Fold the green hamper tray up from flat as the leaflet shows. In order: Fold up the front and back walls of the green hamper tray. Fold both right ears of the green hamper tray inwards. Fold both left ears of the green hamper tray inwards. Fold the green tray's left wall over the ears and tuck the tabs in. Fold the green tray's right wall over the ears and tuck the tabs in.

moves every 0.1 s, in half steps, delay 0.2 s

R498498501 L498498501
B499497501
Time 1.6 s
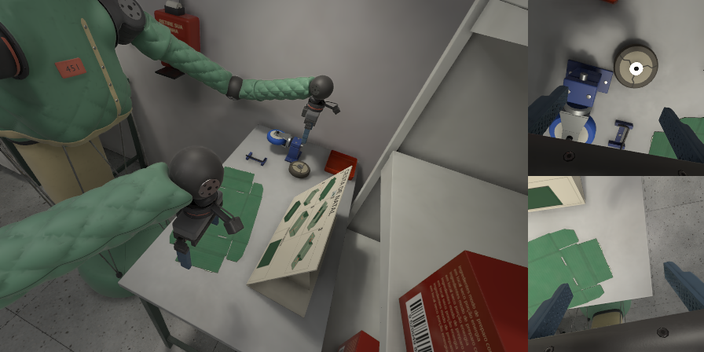C543 R483630331500600500465500406110e377590263 L570650482500600500465500406110e482642561

B497488504
B494475508
B491464513
B489455515
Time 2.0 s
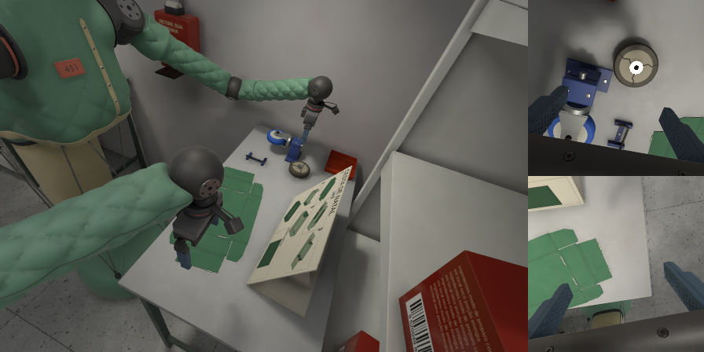C543 R482630329499600499466499406110e376590259 L567651482500600500466500406110e478642558

B488448517
B487444519
B486442520
B487444519
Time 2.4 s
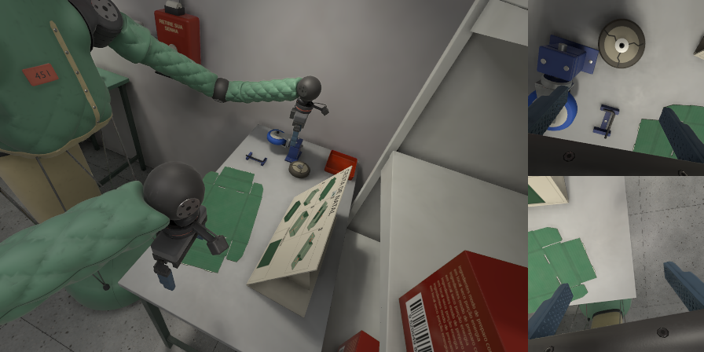C543 R476630317500600500470500404110e374590243 L553650473500600500471500404110e461642547

L498496501 B488450517
B490458514
B492467510
B495479506
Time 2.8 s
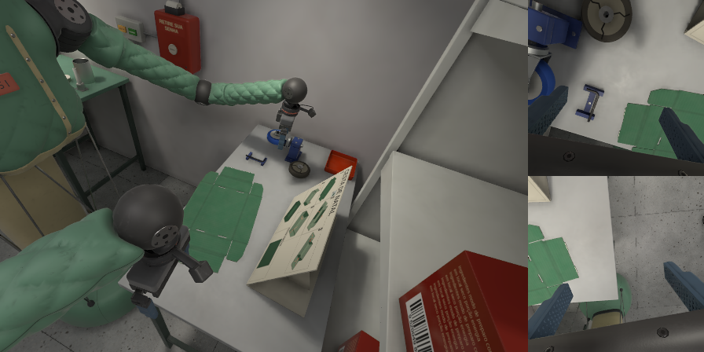C543 R470631305500600500475500403110e373590227 L540650465500600501475501403110e444642534

hold
hold
hold
hold
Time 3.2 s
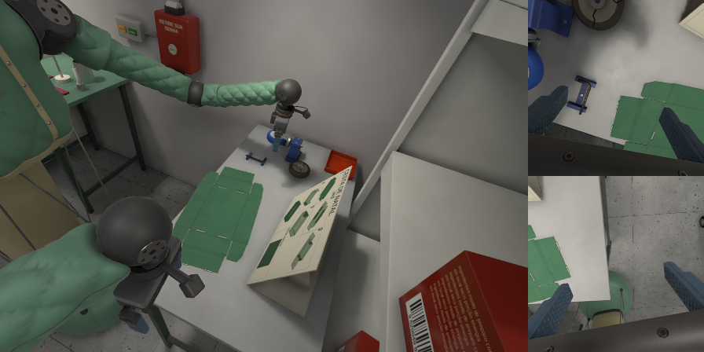C543 R470631303500600500476500403110e373590223 L537651464500600500477500403110e440642531

hold
hold
hold
hold
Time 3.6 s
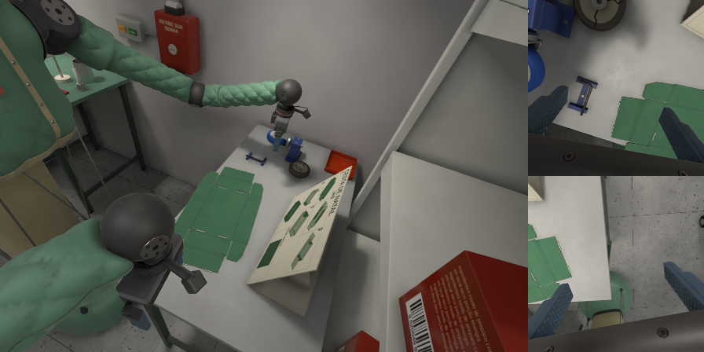C543 R469630303500600500476500403110e373590223 L537650463500600500477500403110e441642531

hold
hold
R498500508500500500490 L496498497500500500490
R490512541 L492506477e512486498
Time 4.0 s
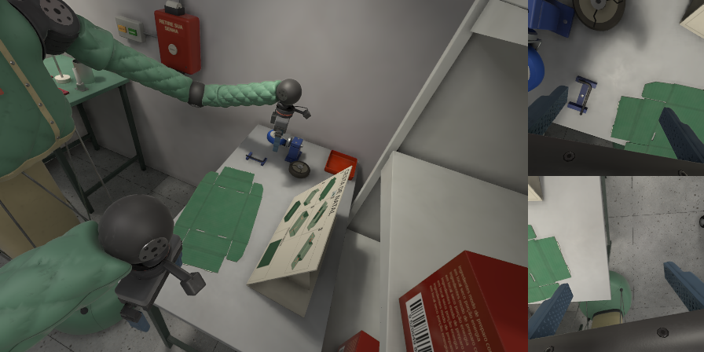C543 R469631303500600500476500403110e373590223 L537650463500600500477500403110e441642531

R485526578500502500484 L489516454499498498483e519472506
R483532600 L489520445e523464508
R483534604499500503494 L490520442498498496493e525462505
R483532600499500503500 L490520444e525462500
